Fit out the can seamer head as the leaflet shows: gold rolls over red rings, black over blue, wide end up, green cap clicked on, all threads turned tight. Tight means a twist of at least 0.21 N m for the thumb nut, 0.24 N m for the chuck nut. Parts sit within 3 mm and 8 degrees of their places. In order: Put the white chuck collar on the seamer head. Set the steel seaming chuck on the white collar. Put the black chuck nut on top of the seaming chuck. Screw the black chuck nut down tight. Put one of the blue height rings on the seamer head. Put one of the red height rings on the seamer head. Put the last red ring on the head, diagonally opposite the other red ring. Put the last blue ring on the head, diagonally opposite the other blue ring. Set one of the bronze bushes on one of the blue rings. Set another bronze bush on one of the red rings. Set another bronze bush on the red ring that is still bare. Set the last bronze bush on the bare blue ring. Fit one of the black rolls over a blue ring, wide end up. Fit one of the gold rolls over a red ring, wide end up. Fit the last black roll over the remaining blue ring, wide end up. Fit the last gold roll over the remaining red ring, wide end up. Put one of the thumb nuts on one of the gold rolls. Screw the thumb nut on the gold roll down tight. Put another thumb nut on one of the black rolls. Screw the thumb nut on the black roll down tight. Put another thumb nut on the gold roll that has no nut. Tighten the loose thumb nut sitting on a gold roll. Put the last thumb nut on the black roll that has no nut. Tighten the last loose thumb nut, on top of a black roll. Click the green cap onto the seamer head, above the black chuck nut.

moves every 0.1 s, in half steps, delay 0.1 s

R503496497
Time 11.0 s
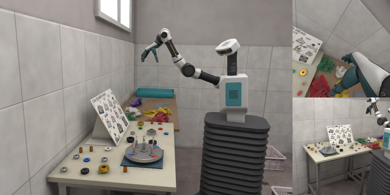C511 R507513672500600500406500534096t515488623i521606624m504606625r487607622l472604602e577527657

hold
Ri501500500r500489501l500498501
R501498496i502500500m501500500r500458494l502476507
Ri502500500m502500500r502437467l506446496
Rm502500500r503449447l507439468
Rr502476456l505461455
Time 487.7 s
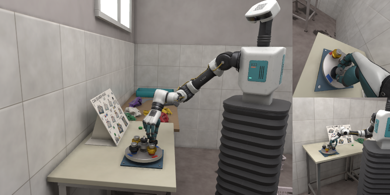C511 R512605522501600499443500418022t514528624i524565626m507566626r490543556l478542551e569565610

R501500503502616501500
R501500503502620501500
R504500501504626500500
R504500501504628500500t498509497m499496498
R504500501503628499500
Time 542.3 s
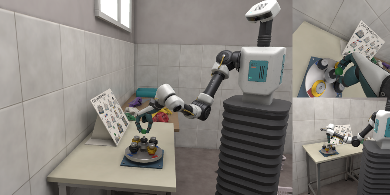C511 R499593513500600501414500551021t514528624i524565626m507565625r490542557l478542552e577575549

hold
R504502501
R504508500
R504510500t502507499i499494498
R504510500
R504512501
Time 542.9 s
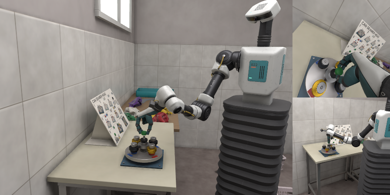C511 R500595513500600501414500551022t515528624i524565626m507564625r490542557l478542552e578575550

R502512501
R502508501
R503504499
hold
R504498501
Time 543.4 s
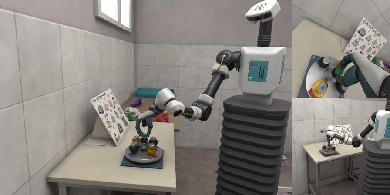C511 R500598513500600501414500551022t515528625i524564625m506564625r490542557l478542552e579576550

hold
hold
hold
R503496499t502516496i498492498m499495499r500500501l500499501
R503498499t503527491i498487496m499490496
R503500499t504533487i497483494m499487494
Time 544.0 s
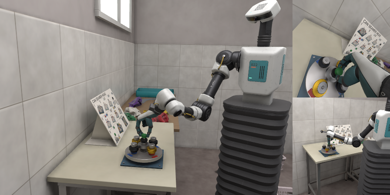C511 R500598513500600501414500551021t515528625i524564625m506564625r490542557l478542552e579576550

R502502501r500501499l501501499
R502506501t503530488m500488495
R502508501i498482494r500501498l500501499
R502512501t503531487i498481493m500487494
R502516501t504534485i497480493m500485494
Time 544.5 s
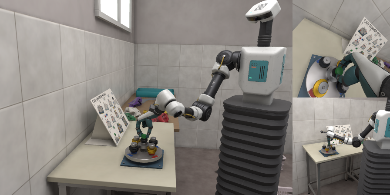C511 R500599513499600500414499551019t515530624i524564625m506563624r490543556l478542551e579576550

Rt504537483i496479492m500484493
Rt505539482
R502512501t505538482
Rt505537483
Ri498480492m499485493
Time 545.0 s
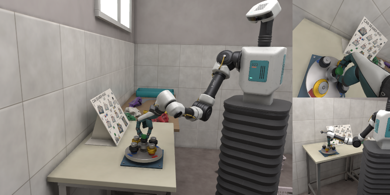C511 R500600513499600500414499551019t515530624i523564625m506563624r490543556l478542551e579576551

R502510501t503529488i498484494m499489495
R502506501t502522493i498487496m500492497
R502500501t501518495i498490497m500494498
R502494501t501515496i499492498m500496499
R502492501t501513497i499493498m500497499
R504488500t501511497i499494498m500498499
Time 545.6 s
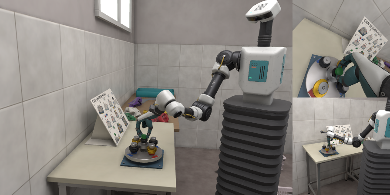C511 R500600513500600500414500551020t514528625i524564625m506563624r490543556l478542551e579576551

R504488500t501510498m500498500
R502486501t501509498i499494499m500498500
R502486501t501508498
Ri499494499m500498499r500499501
Rt501508498l501499501
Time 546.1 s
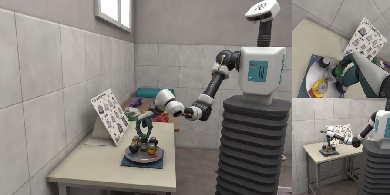C511 R500599513500600501414500551021t515528625i524564626m506564626r490543556l478542551e579576550

Ri499495498
Rr500500501
Rt501507498
hold
Rl500500501
Rm500499499r500500501
Rt501506499i499497499
Rt500502500i500499500m500499500r500500499
Rt500499500i500501500m500501500r500500499l500500499
Rt500497500i500503500m500503500
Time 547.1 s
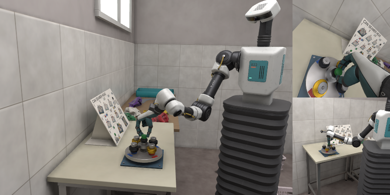C511 R500598513500600501414500551022t514527625i524565626m506564625r490542558l478541553e579576550

Rt500495500i500505500m500505500
Rt500494500i500507500m500507500r500498503l500500502
Rt501497500i500505500r500497504l501498505
Rr500499506
Rl500500503
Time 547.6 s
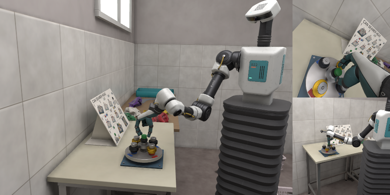C511 R500598513500600501414500551036t515521625i524572626m506572625r490540561l478540555e579576550

Rr500501503l500500502
Rr500500502
Rr500500502
R504494500l501500501
R504488500r500500501
R504476501t500495500i500505500m500505500
